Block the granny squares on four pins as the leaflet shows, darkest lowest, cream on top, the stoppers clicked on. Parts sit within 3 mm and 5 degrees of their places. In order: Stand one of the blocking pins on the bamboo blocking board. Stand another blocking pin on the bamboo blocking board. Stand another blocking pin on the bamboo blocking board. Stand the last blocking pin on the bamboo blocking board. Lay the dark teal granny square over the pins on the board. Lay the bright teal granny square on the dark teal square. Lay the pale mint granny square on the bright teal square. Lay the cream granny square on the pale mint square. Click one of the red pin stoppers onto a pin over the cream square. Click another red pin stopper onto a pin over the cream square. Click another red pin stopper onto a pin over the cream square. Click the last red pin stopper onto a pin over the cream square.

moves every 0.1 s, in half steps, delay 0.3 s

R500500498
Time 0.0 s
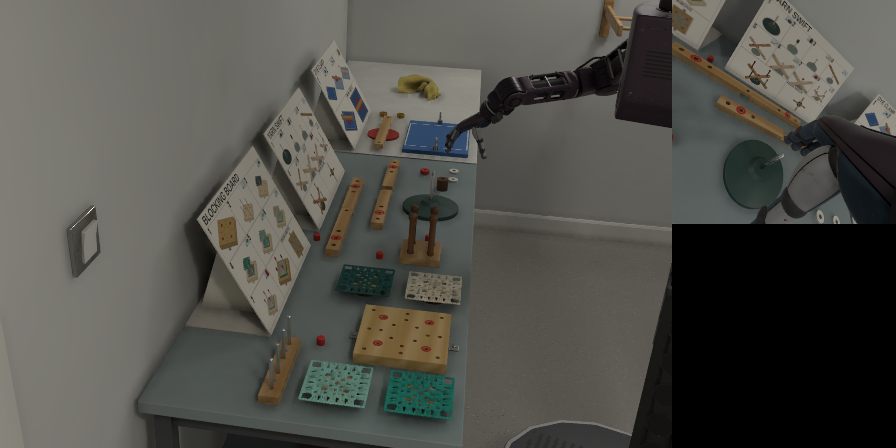C527 R588697760500600500410500544081t513490603i518589604m503590605r489590602l476588586e675643763

hold
Ri501500500r500491501l500498501
Rm501500500r500464495l502480506
Ri502500500m502500500r502446473l505455497
Rr502457456l506449473
Rl503468461
Rl502490471
Rl500500486
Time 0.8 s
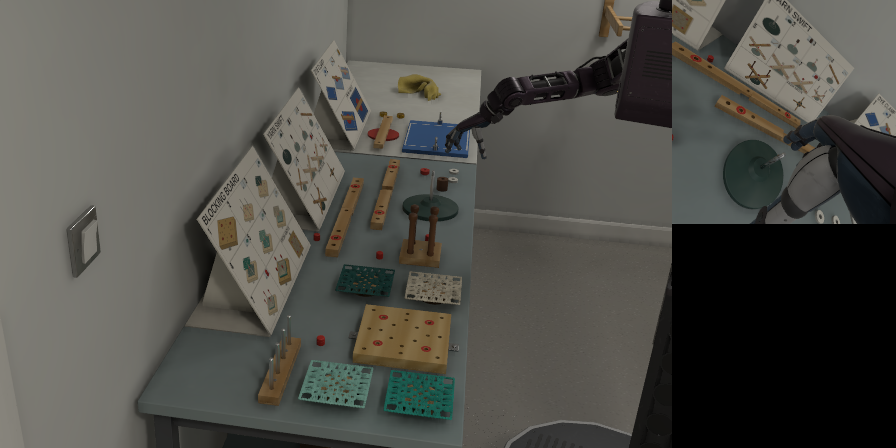C527 R588697760500600500410500544081t513490603i519589604m504590605r490553596l478565591e675643763

Rr500500496
R500490492500498500500r500500498l500500498
R503476484500492500500r500500498l500500499
R503470474500490500500r500500499
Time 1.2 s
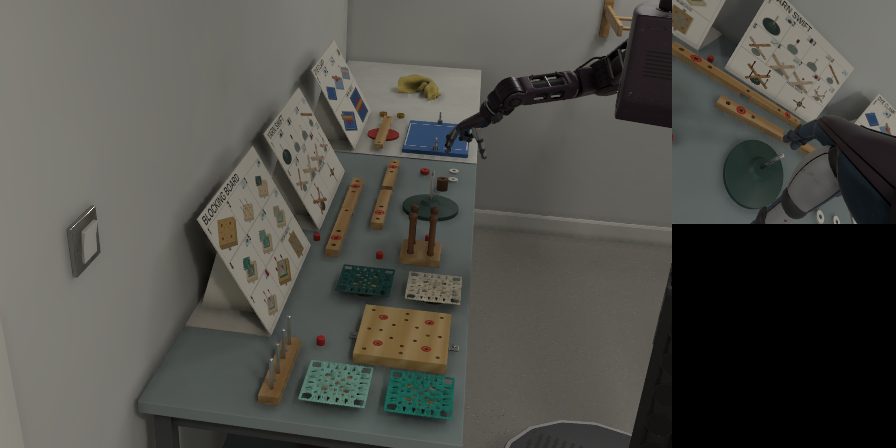C527 R588697760500600500410500544081t513489603i520589604m505590605r491533559l482533554e675643763

R506478468500492500500
R503488472500494500500
Rr500501499
R500498494
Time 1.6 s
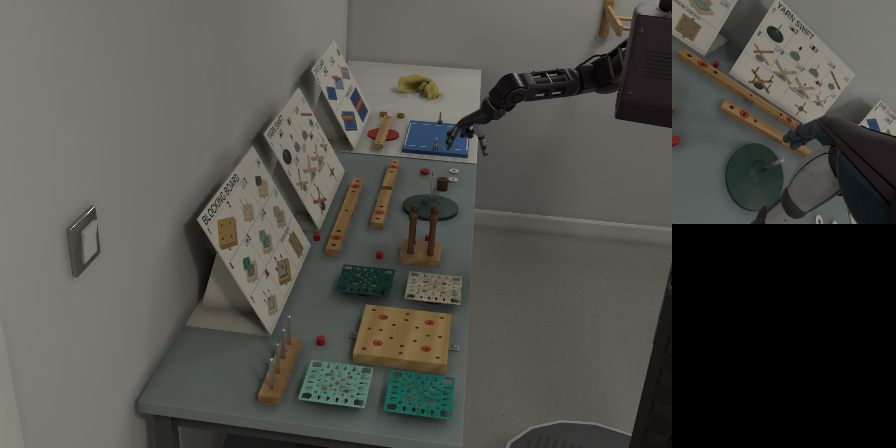C527 R589693757500600500408500540081t513489603i520589604m505590605r491533557l482533551e676642764

hold
hold
hold
hold
hold
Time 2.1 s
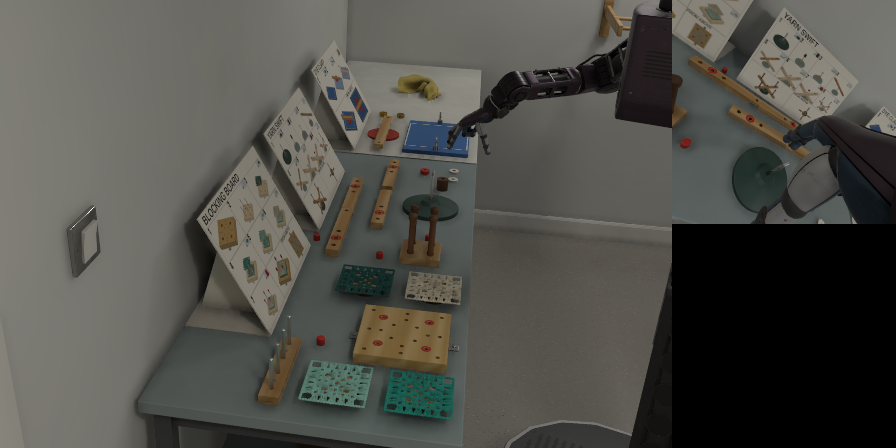C527 R589691754500600500407500538081t513489603i520589604m505590605r491534555l482532550e676642764

R500498496
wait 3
B500502501
B500509503
B500518507
B500528511
B500537514
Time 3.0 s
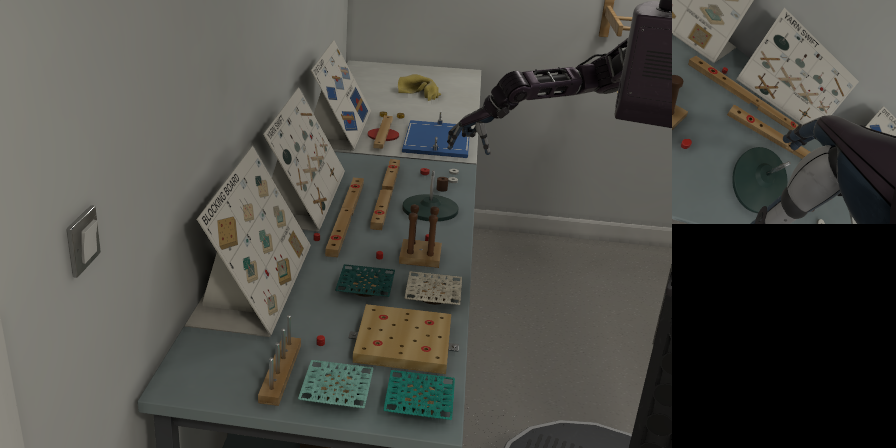C527 R589691753500600499407500538081t513489603i520589604m505590605r491534555l482532550e676642764

B499546517
B499552519
B499558522
B499562523
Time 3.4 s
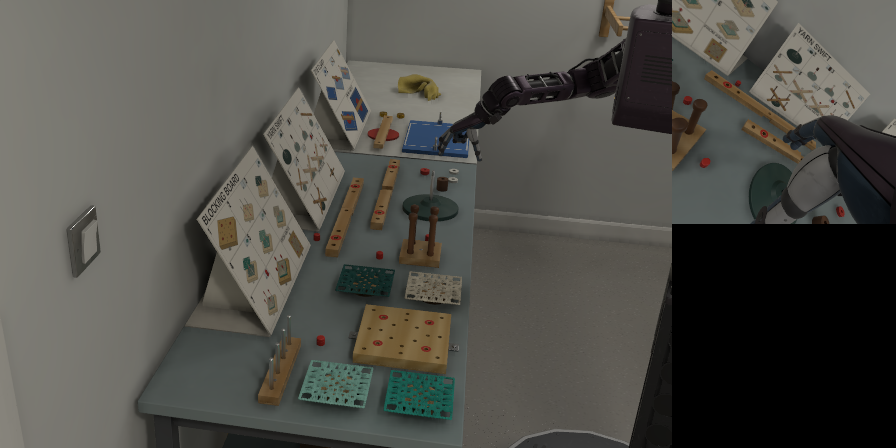C527 R580691738500600500406500535081t513489603i520589604m505590605r491534555l482532550e668642754

B498568526
B498571527
B499572527
B499573527
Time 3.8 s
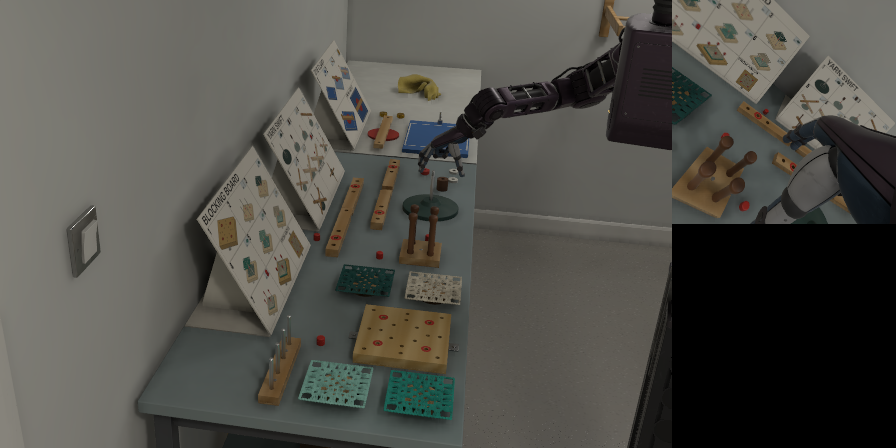C527 R565691709500600499404500528081t513489603i520589604m505590605r491534555l482532550e652642732

B498571527
B498570526
B499566525
B499562523
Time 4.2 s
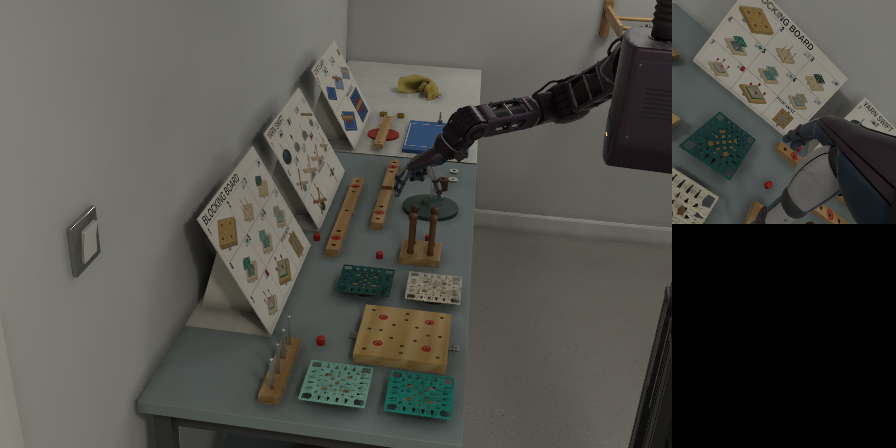C527 R548691672500600500402500521081t513489603i520589604m505590605r491534555l482532550e634642702

B499555521
B499549519
B500543516
B500534513
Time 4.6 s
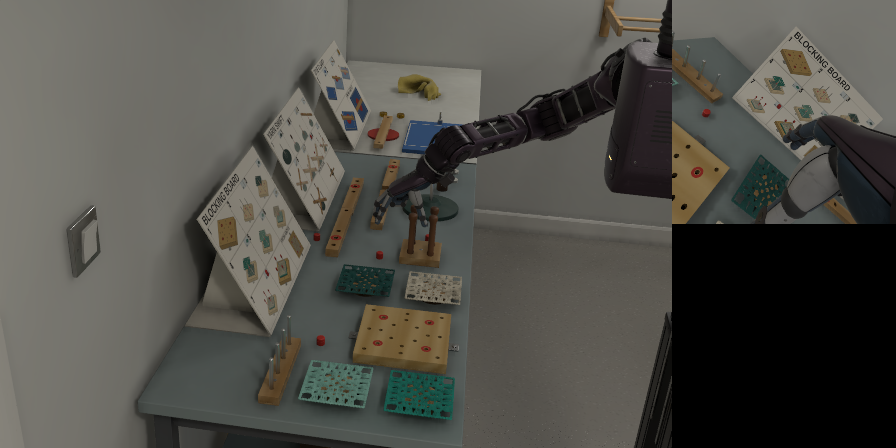C527 R537691637500600500401500514081t513489603i520589604m505590605r491534555l482532550e619642673

B500525509
B500515506
B500507503
hold
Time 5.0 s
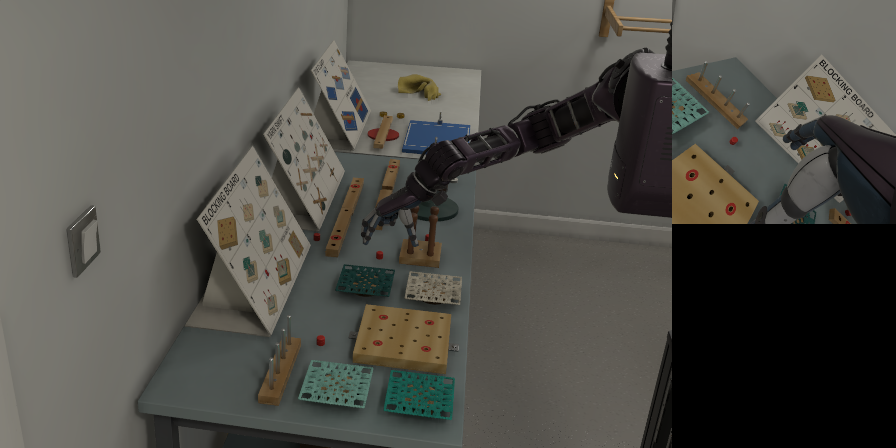C527 R531691618500600500400500510081t513489603i520589604m505590605r491534555l482532550e611642654

hold
hold
hold
hold
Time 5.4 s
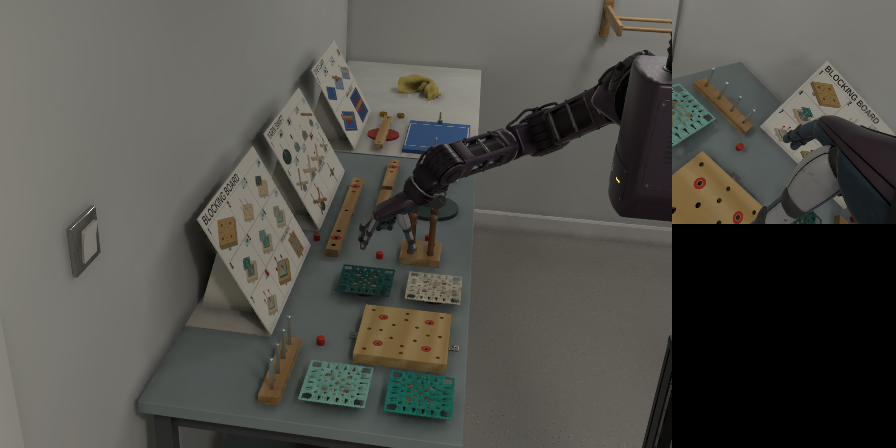C527 R530691613500600500400500508081t513489603i520589604m505590605r491534555l482532550e609642649

R500500498
R500506500e502506502
R502516500e502516502
R502526498e502526500
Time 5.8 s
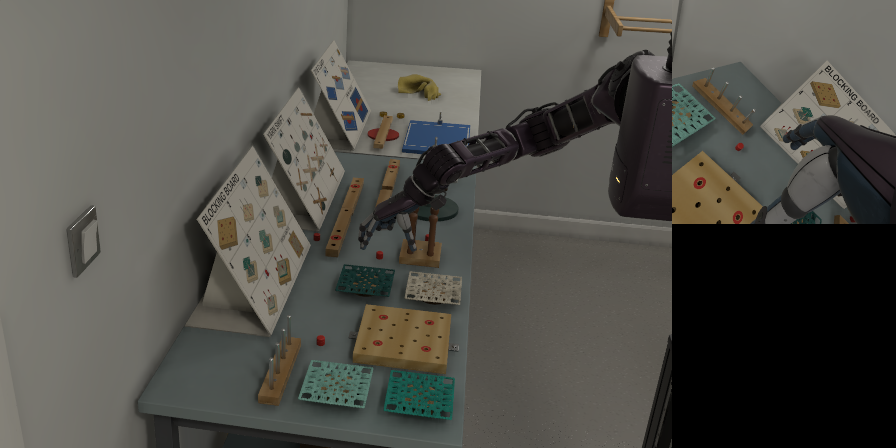C527 R530691613500600500400500508081t513489603i520589604m505590605r491534555l482532550e609642649

R500532498e500534500
R500540496e500540500
R500548498e500546500
R500556498e502550498
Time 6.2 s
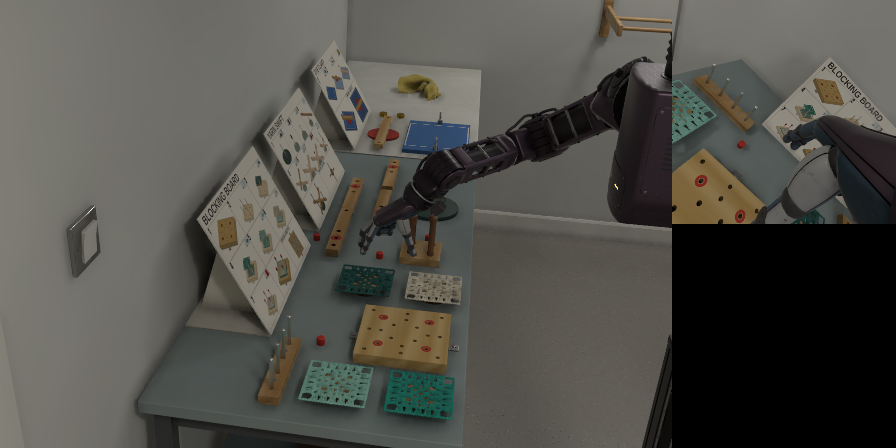C527 R530695613500600500400500508081t513489603i520589604m505590605r491534555l482532550e609645649

R500552498e502548498
R502546496e502544500
R500540496e500542502
R500540498e500542502
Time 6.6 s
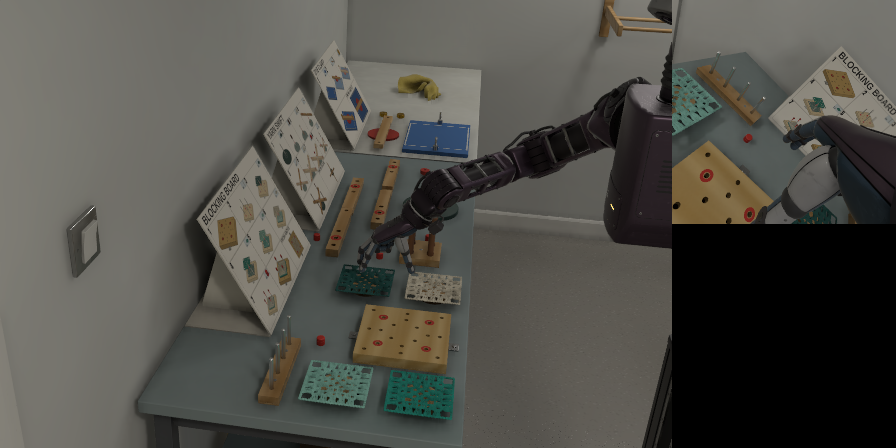C527 R530704613500600500400500508081t513489603i520589604m505590605r491534555l482532550e609654649

R500544498e502544500
R502542498e502542500
R502540498e500542502
R500540498e500544502
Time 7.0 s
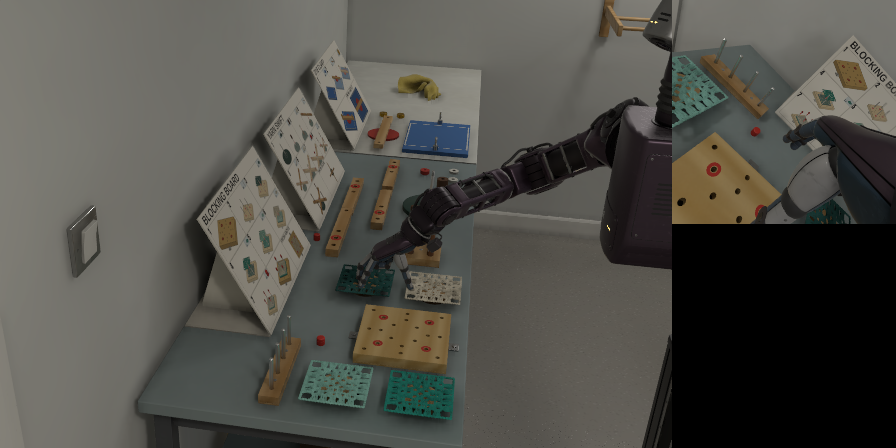C527 R530715613500600500400500508081t513489603i520589604m505590605r491534555l482532550e609664649

R500546498e500546500
R500544498e500544500
R500544498e500544500
R500542498e500544500
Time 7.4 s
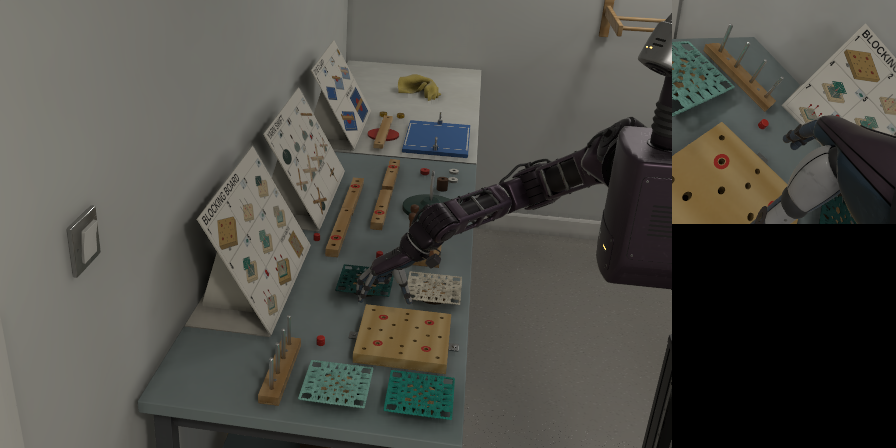C527 R530724613500600500400500508081t513489603i520589604m505590605r491534555l482532550e609672649

R500546498e502544500
R500542498e502542500
R502540498e500540502
R502540498e500542502
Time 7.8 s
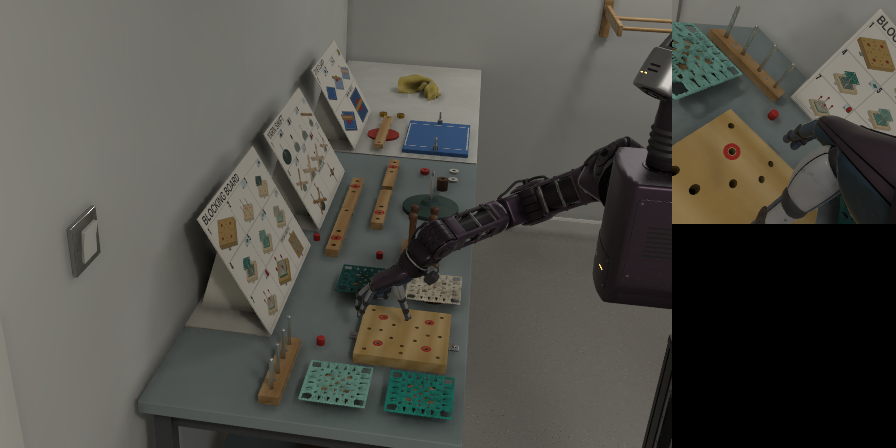C527 R530733613500600500400500508081t513489603i520589604m505590605r491534555l482532550e609682649

R500544498e500544502
R502548498e500546500
R504564500t501503501e502552498
R508580500t502507503e510558496
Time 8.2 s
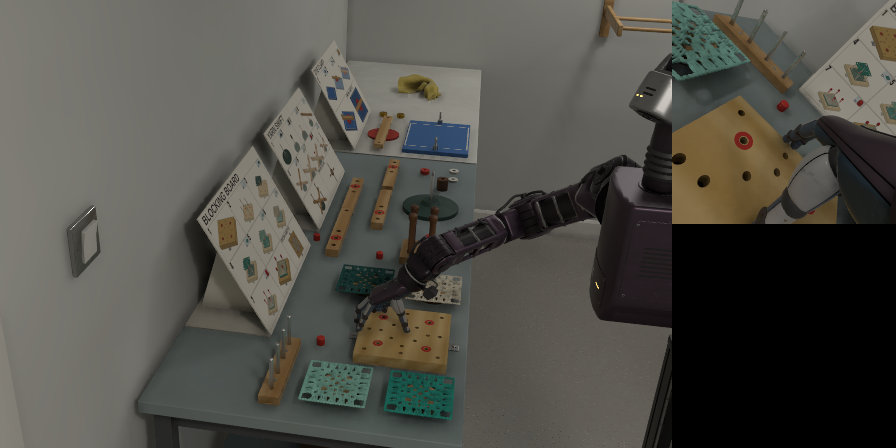C527 R529741613499600499400499508081t512488603i520589604m505591605r491534555l482532550e609690649

R496502502500500500500t504513505i500497501m500499500e500506502
R496494504500500504500t507521509e506488500
Rt507521509i500493503
Rt502506502i500499500
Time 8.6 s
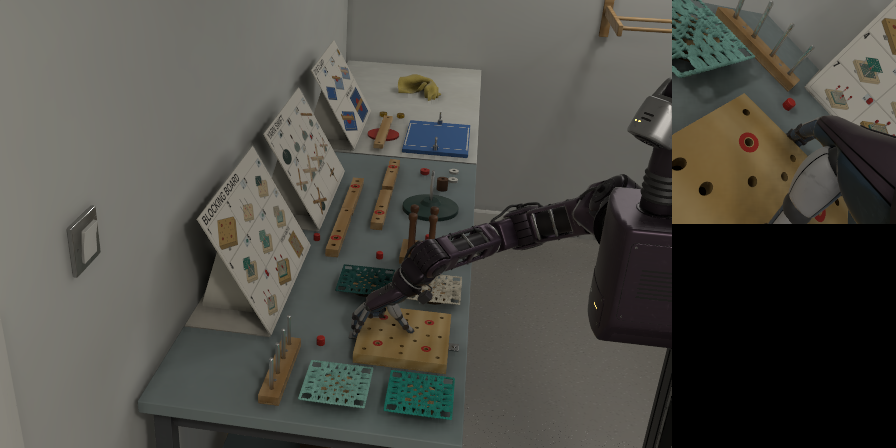C527 R528743612504600499400504508081t507474595i520592603m505591605r491534555l482532550e606697649

Rt502507503
Rt502509503i500499500m500496500
R504500498500498504500t501516502m500488500
R508486498500496504500t501515502m500488500
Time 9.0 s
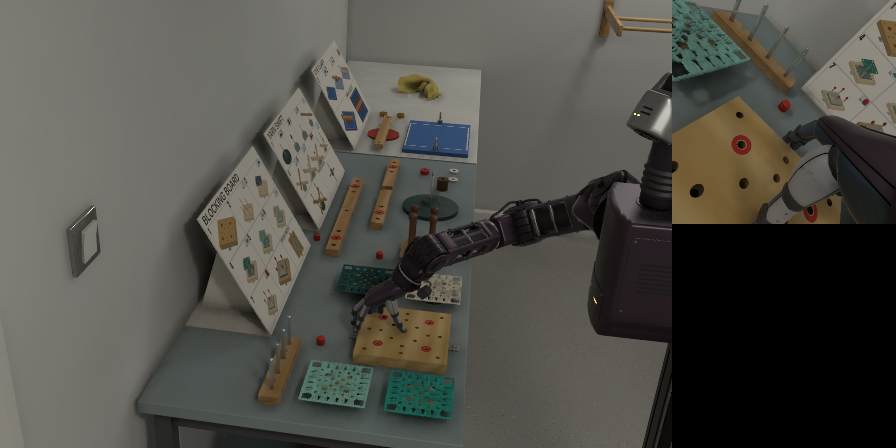C527 R528741613502600499400502508081t512489602i520588605m505589605r491534555l482532550e606695649

R512460497502492504500m501500500
R518436495502490504500m500502500
R520416495502488504500t500512500
R520408495502486502500t500514500i500499501m500499500
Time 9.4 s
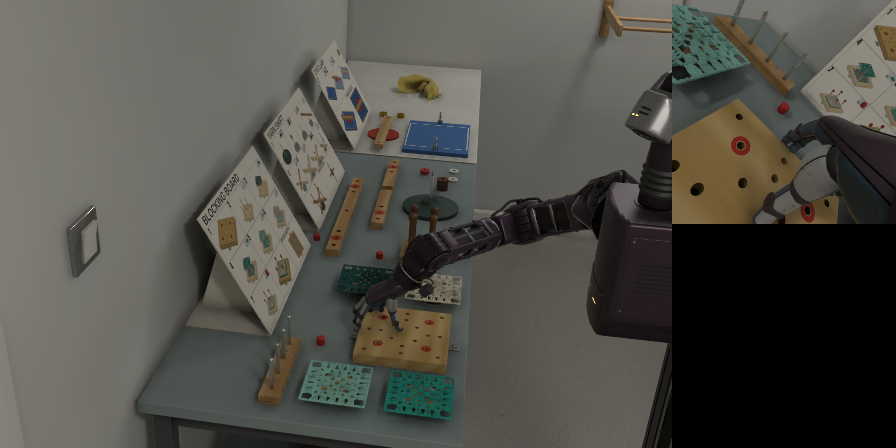C527 R528739613501600498400501506072t512500604i520587605m505582605r491534555l482532550e607695650

R518412495502484502500t500503500i500489502m500490500r500500499l501500499
R516420497500486502500t500493499i500496500m500497500r501500500l501500500e501442526
R514438497500490500500t500507499i500490500m500488500r500499500e501448522
R510456496500494500500t500502499i500492499m500488500r500500501
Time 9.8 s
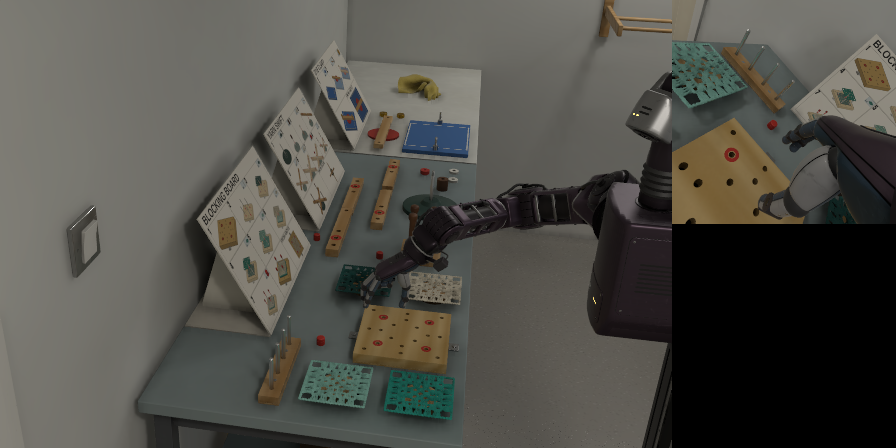C527 R532722612499600500400499497059t512514605i520586605m505584605r491534555l482532550e608688655

R506478496500496500500t500508499i500489500m500488500
R502492498t500508500i500489500m500488500
Rt500508500i500489500m500488500
Rt500503500i500488500m500490500
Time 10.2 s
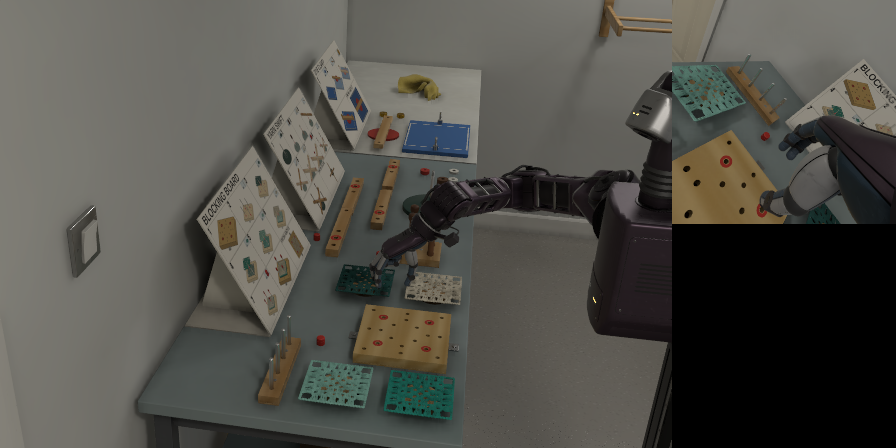C527 R534711612498600500400498491044t512515605i520573606m505570605r492534556l482532550e608679659

Rt500502500i500494500
Ri500494500
R500500498t501516495i499493498m500493497r500500498l500500499
R486502495t500501500i500498500m500499500r500500499e488496497
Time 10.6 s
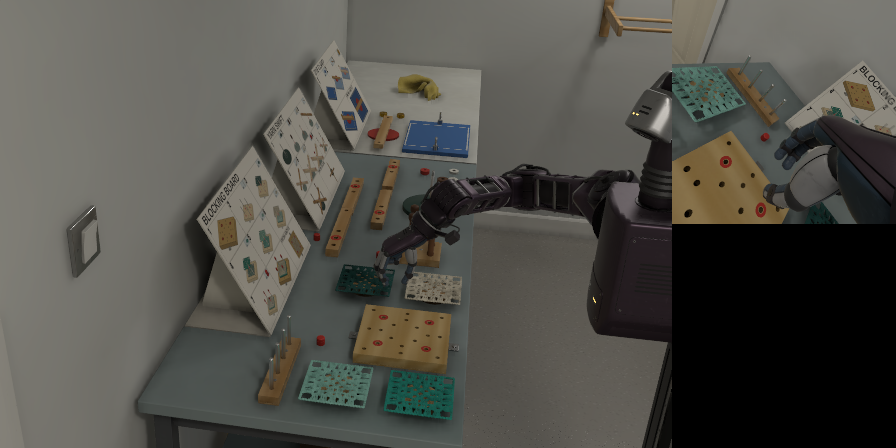C527 R535710612498600500401498490025t512522605i520561606m505558605r492534556l482532550e609678659

R466504490e470494491
R437506483r500500501e447504475
R409508476m500502500e428512461
R393512473t500499500m500501500e416518446
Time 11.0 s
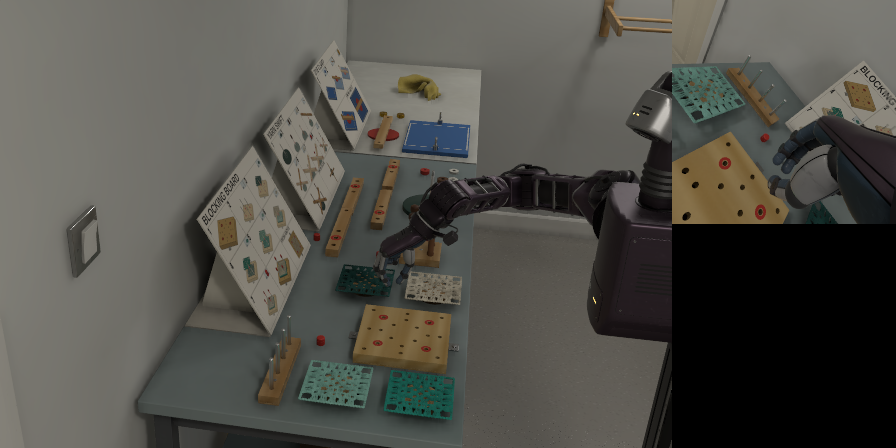C527 R534711612498600500401498490010t513530603i519554605m505552604r492534555l482533550e608678659

R387512473
R385512472
R385512470
R391514471
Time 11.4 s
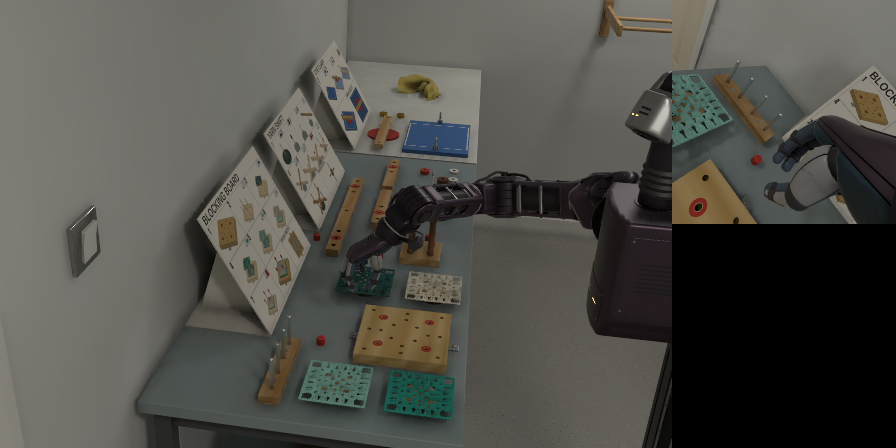C527 R514713607499600500401499490020t512523605i520556606m505556605r492534556l482533550e594680651

R397516473
R423520480502500502500
R451522486
R476514493
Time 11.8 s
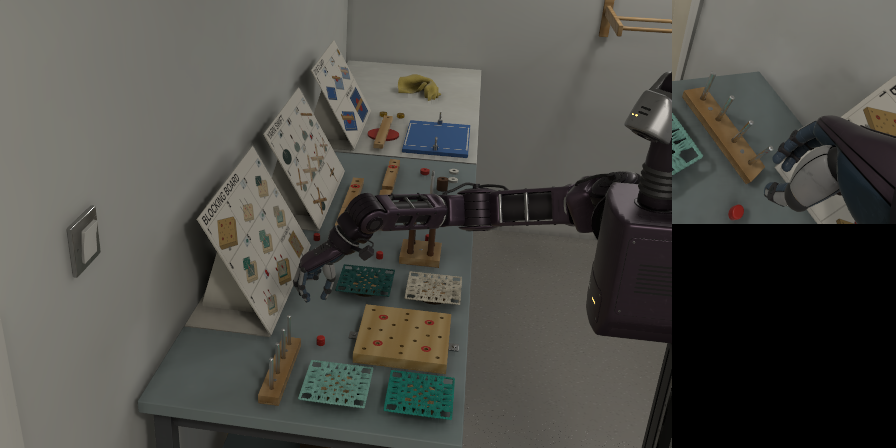C527 R491716602499600500401499490020t512523605i520556606m505556605r492534556l482533550e577681636

R492506498
hold
R502500498500500500500
hold
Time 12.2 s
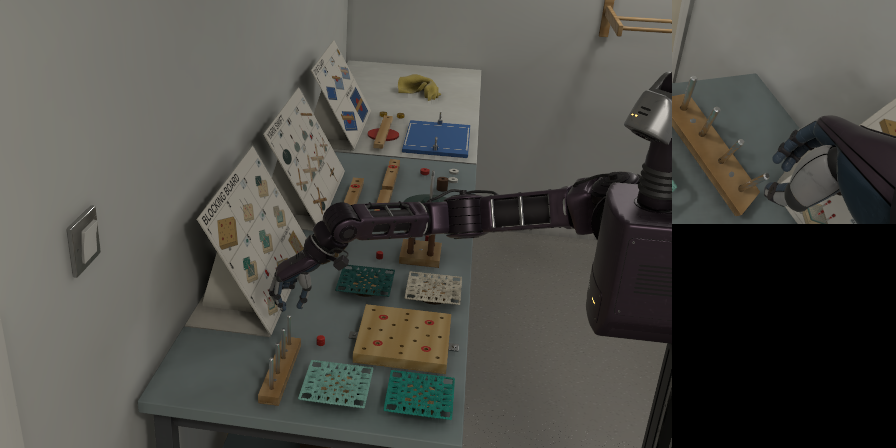C527 R482719600499600500401499490020t512523605i520556606m505556605r492534556l482533550e569680624

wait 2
R500510496
R498520494
R498530494
R500532496
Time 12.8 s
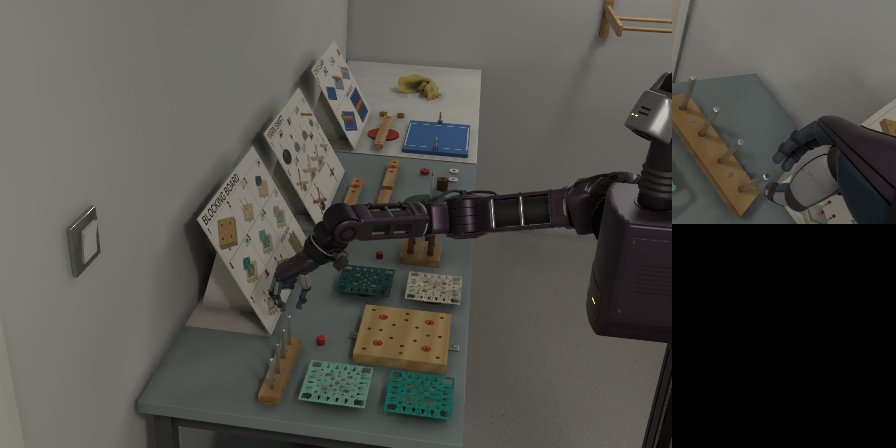C527 R482720600499600500401499490020t512523605i520556606m505556605r492534556l482533550e569680624

R502530498
R502526498
R502514498
hold
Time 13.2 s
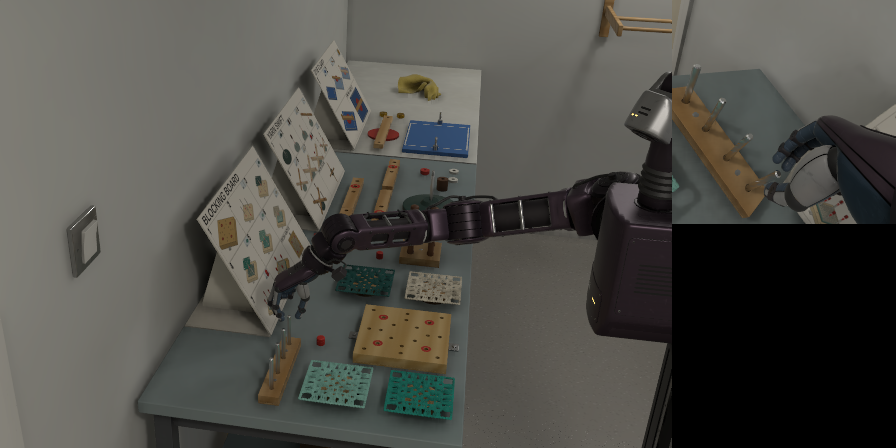C527 R481726599499600500401499490020t512523605i520556606m505556605r492534556l482533550e569682622

hold
Rt500506500i500494500m500495500
hold
Rt500506500i500493500m500495500
Rt500505500i500493500m500495500
